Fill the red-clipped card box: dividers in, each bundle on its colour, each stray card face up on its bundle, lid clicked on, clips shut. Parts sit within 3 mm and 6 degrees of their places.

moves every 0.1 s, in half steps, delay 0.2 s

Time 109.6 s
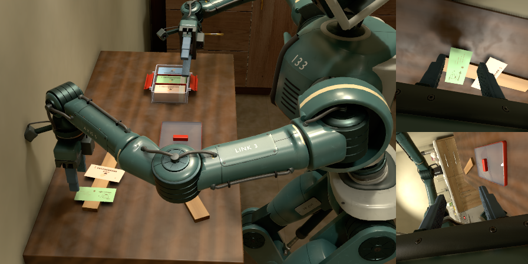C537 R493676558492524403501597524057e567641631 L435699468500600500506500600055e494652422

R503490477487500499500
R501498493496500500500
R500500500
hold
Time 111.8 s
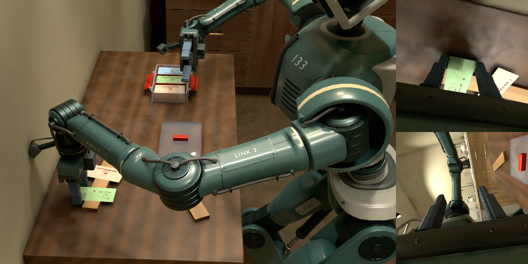C537 R493672548492500400500600500057e562642630 L435710467500600500506500600048e495657422

L500500500500500500497
hold
hold
L500500500500500500496
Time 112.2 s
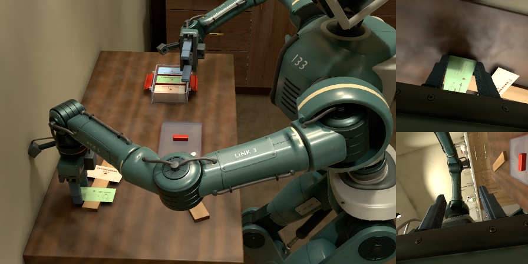C537 R493672548492500400500600500057e562642630 L435710467500600499506501600045e495657422

L500500500500500500509
R498500496 L500498500
R498500481 L505482507503500501500e499486492
R498500461 L514460518506500499509
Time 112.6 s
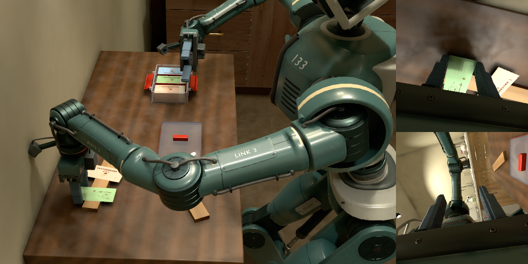C537 R493672548492500400500600500057e562642630 L435710467500600499506501600044e495657422

R498500440 L536444541523500498509
R497500427 L557442565544500496509
R498500435501500502500 L567446578561502495500
R498500455e469498489 L571448582572502495509
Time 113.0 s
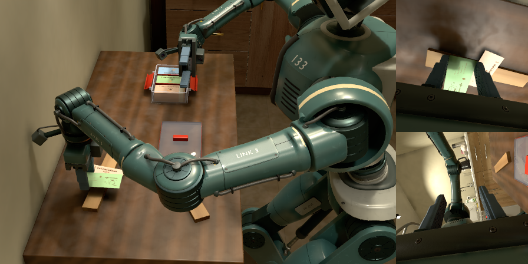C537 R492672538492500400500600500057e558643629 L440701473500599510506490599045e495655419

R497500479 L571448582578500494500
L571448582583500494500
L568450581585502495500e554574463
L568450581585502495500
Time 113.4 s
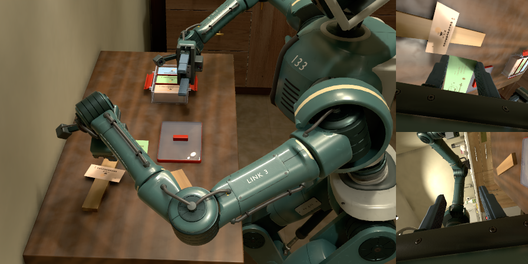C537 R491672530492500400499600500057e552643627 L455691490504581558505442581045e502664407

L568450581583500494500
L568450581576500495500
L564452577566500497500
L556456569553498496500
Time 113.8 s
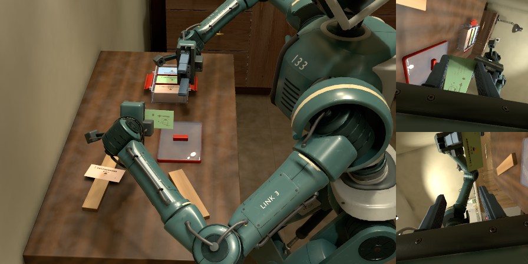C537 R491672530492500400499600500057e552643627 L470681507508536593503407536045e513680402

L545466552538498497500
L531478537522500499500
L515488520511500500500
hold
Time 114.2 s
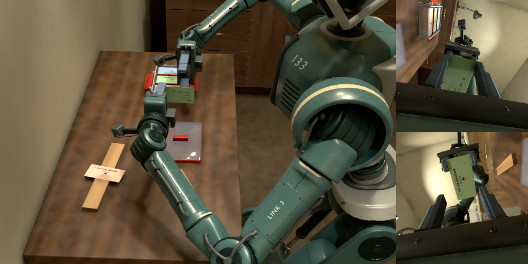C537 R491672530492500400499600500057e552643627 L481672520508502600500400502045e522695410

hold
hold
R499498483500498500500
R496498467
R495498459502498499500
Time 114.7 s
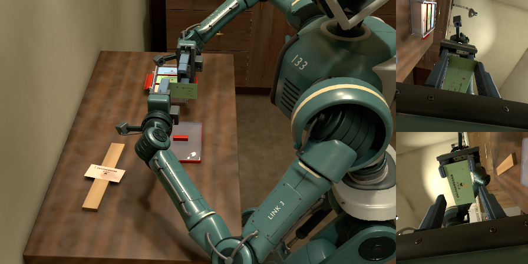C537 R491672530492500400499600500057e552643627 L482672522508499600500400499045e523697412

R497500464
R499500472
R498500481
R500500489
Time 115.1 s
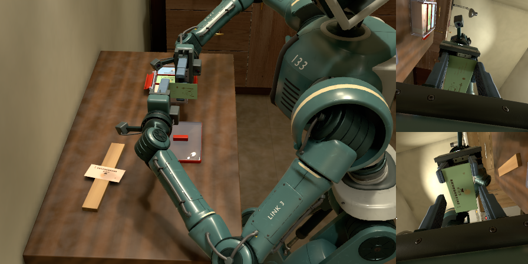C537 R491671523493501400500600501057e547643625 L482672522508500600500400500045e523697412

R500500496
hold
hold
R498500501500500500497
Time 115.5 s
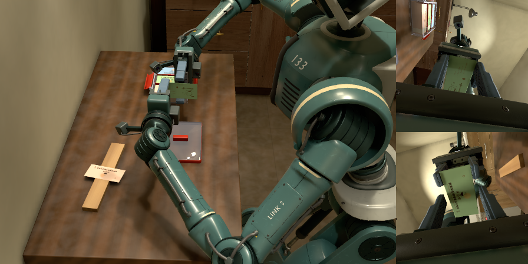C537 R490671520493501400500600501057e545644624 L482672522508500600500400500045e523697412

R497500499500502500496
R497500499
R500500500500500500497
hold
R500500500500500500497
